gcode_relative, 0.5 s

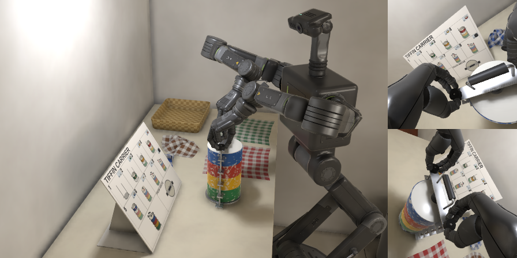R 328 -31 263, 0 0 -100, 93 37 0, 17, tips 14 30 124, 24 61 125, 6 64 125, -10 43 56, -22 42 51. L 400 110 264, 0 0 -100, -96 27 0, 17, tips 15 -32 124, 24 -65 125, 6 -63 125, -10 -41 57, -22 -41 51. Base. Camera 793 1328 954, -21 -87 -44, -97 23 0

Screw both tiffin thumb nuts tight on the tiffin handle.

T1 G91 G1 X0.0 Y0.0 Z0.0 A0.0 B0.0 C0.0 S2.0
T2 G91 G1 X0.4 Y0.1 Z0.1 A0.1 B0.0 C-27.4 S2.4
T2 M100 (thumb) -0.1 -3.8 -1.9
T2 M100 (index) -1.2 2.6 -1.7
T2 M100 (middle) -0.1 1.6 -1.1
T2 M100 (ring) 0.3 -1.0 -1.0
T2 M100 (little) -0.3 -1.0 -0.5
